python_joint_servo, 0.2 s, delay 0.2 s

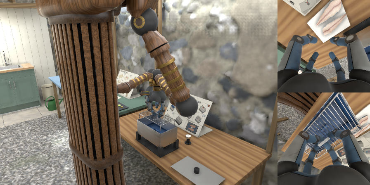R joints 67 30 -123 122 27 -104 73, 368 -41 248, -2 1 -100, 99 -10 -2, 6, tips 0 -15 171, 32 0 178, 0 10 170, -30 -1 179. L joints -52 6 51 98 -4 -102 94, 566 195 189, 0 0 -100, 5 -100 0, 66, tips 0 43 178, 43 0 179, 0 -43 179, -42 0 179. Torso joints 712. Base. Camera -583 -957 862, 62 72 -32, 75 -66 -4
right.servo_j([1.161, 0.518, -2.148, 2.137, 0.463, -1.811, 1.270])
right.gripper.move(0.006)
right.move_thumb(0.000, -0.015, 0.171)
right.move_index(0.032, 0.000, 0.178)
right.move_middle(0.000, 0.010, 0.170)
right.move_ring(-0.030, -0.001, 0.179)
left.servo_j([-0.912, 0.102, 0.885, 1.716, -0.078, -1.774, 1.633])
left.gripper.move(0.066)
left.move_thumb(0.000, 0.043, 0.178)
left.move_index(0.043, 0.000, 0.179)
left.move_middle(0.000, -0.043, 0.179)
left.move_ring(-0.042, 0.000, 0.179)
torso.move(0.712)
base.move(0.000, 0.000, 0.000)

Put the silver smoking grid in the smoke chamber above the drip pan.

right.servo_j([1.168, 0.521, -2.181, 2.050, 0.463, -1.725, 1.253])
right.gripper.move(0.000)
right.move_thumb(0.000, -0.002, 0.163)
right.move_index(-0.013, 0.001, 0.147)
right.move_middle(0.000, -0.009, 0.155)
right.move_ring(0.016, 0.000, 0.147)
left.gripper.move(0.067)
